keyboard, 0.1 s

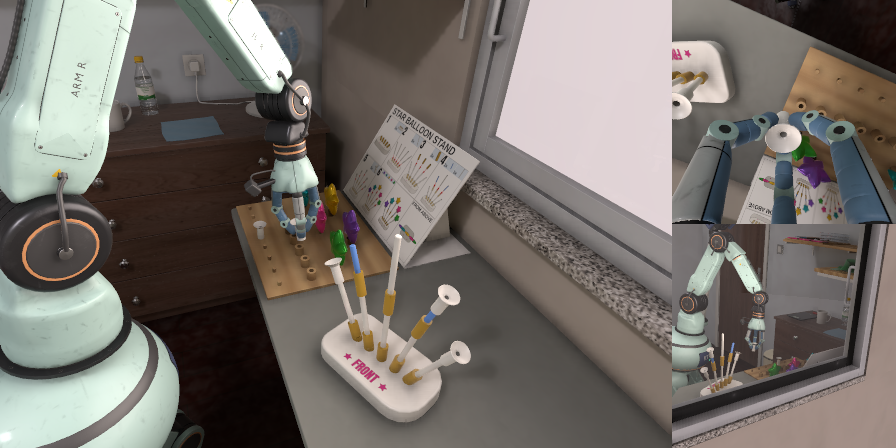R -58 477 698, 10 99 -11, -19 13 97, 12, tips 0 -15 147, 12 7 147, -11 6 146. Base. Camera 652, 2 56 83, 100 -3 0

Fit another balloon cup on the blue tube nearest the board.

> d10 r16 s15 l1 x12
